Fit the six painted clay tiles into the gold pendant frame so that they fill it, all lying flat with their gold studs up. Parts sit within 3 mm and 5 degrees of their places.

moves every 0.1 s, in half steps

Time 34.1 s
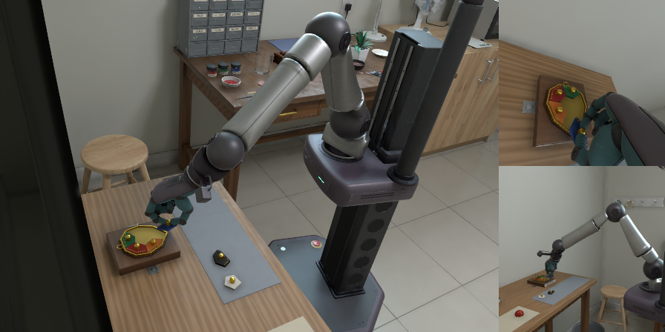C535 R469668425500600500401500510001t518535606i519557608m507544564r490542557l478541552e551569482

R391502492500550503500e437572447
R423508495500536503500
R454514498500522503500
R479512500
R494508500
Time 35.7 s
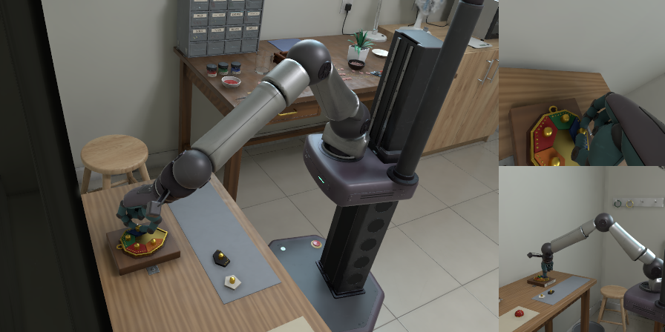C535 R456673424497600501406497533001t518535606i519557608m507544564r490543557l478542552e542582472

hold
R496502505
hold
R500502503t500503499i500496497
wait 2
Rt500502500i500498499
R500498503t500500501i500500501
Rt500498500i500502500
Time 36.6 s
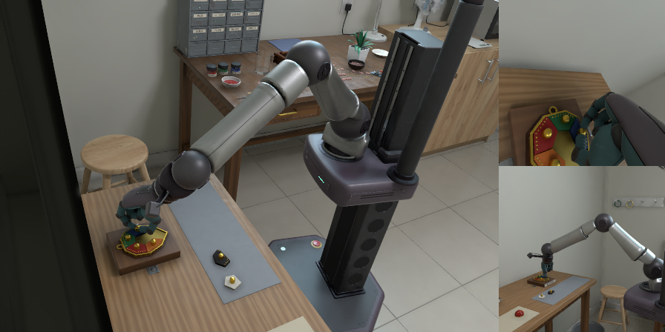C535 R455674424497600501405497533002t517534606i518557608m507544564r490543557l478542552e541582472

Rt501495502i500504500
R502494504t500495500i499505500
R502486504
R503476503t500497500i500502500
R504468501t500501500i500502500m500499504r500498503l501498502
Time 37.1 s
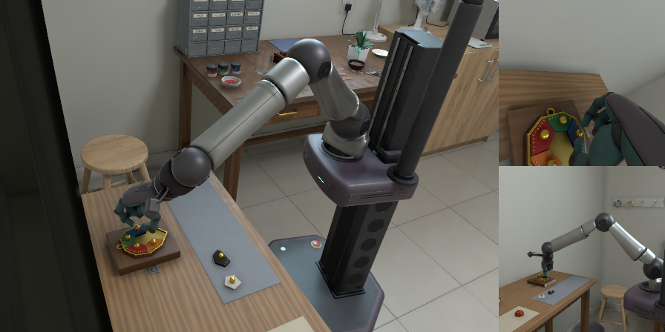C535 R455672424497600501406497533010t518528607i518563608m507544564r490543557l478542552e542582472

R512472495500502500500m500500506r500498504l500499503
R525482489500504500500m500500506r500499503l500500504
R553490477500508500500m499500506r500498503l500500503
R578496466498512499500r500498503l500500503
R601496454498516499500r500499503
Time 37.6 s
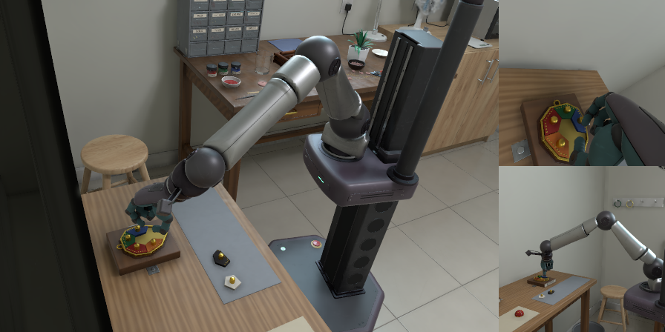C535 R465669419497600501407497537009t518530607i518564608m506543573r490539563l478540557e546579471

R612498451498518499500
R618498447498518499500r500501503l501499502
R619498446500518497500
R618500447500520497500
R618500447500520497500
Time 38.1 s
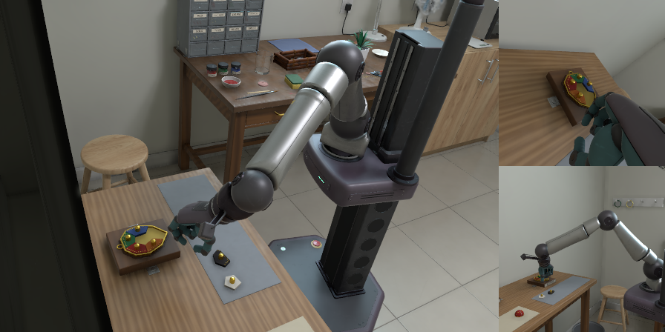C535 R487669409498600500413498549009t518530607i518564608m506543574r490540566l479539559e557578465

R615502447500518497500
R609506451498516499500e531516469
R592522459500514497500
R568534471500512497500
R540536484
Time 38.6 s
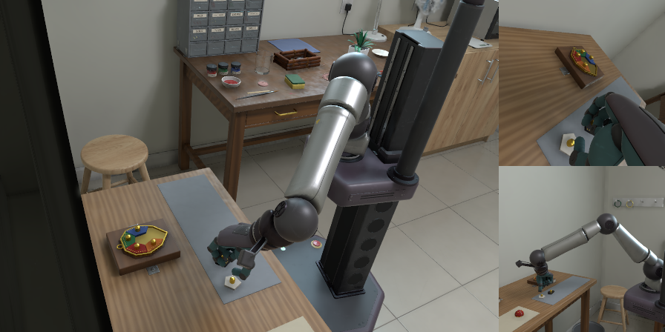C535 R509673398500600500420500560009t518530607i518564608m506543574r490540566l479539560e564581458

R518526494
R506514500
hold
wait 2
R502506504
R502512504
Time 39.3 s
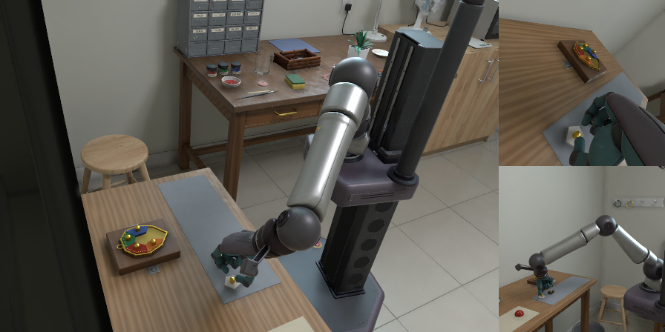C535 R511676397500600500420500560009t518530607i518564608m506543574r490540566l479539560e564583456

R502520504
R502520501t500505500i501495500
R502518501
R502510501i500495500
R500504503i500495500
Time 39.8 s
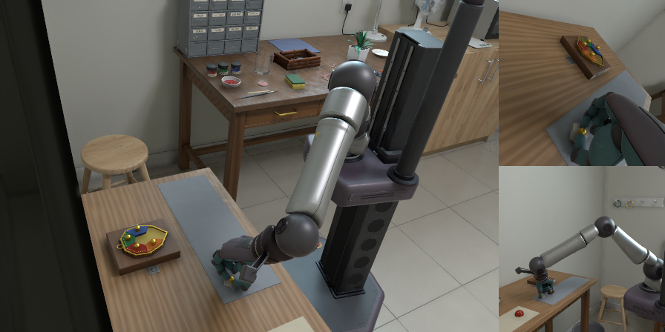C535 R511680397500600500420500560002t518534607i519560608m506543574r490540566l479539560e564585455

Rt500497500i500495500
Rt500498499i500499499r500500499
Rt500502498i500498498m500500498r500500497l500500498
Ri500499499m500500497
R503498503t500504499i500497499m500500497r500500497l501500497
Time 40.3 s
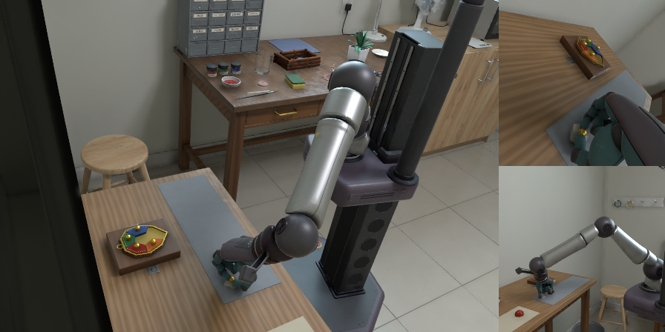C535 R511680397500600500420500560002t518534606i519557607m506543572r490540564l479540558e564585455

R503492503m500500497r500500497
R500484503m500500497r500500497l500500498
R491466505499492502500i501496499m500500497r500500497l500500498
R477450512499480502500m500500497l500500498
R449442523499460502500
